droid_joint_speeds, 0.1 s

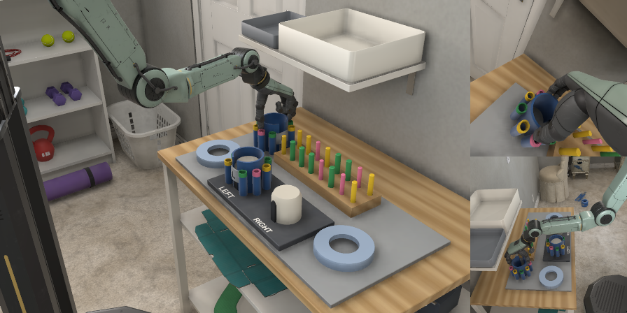R joints -33 20 71 -7 -55 12, 617 351 109, 0 0 -100, 92 40 0, 82, tips 20 5 149, 31 106 150, 8 106 150, -13 49 75. Torso joints 775. Base. Camera 259 -1115 857, 13 85 -51, 98 -17 -4

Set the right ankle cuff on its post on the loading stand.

[-0.11, -0.17, 0.55, -0.26, -0.43, 0.43, 0.42, 0.000, 0.000, 0.000, 0.000, 0.000, 0.000, 0.000, 0.000, 0.000, 0.000, 0.000, -0.017, 0.000, 0.000, 0.000, 0.00]
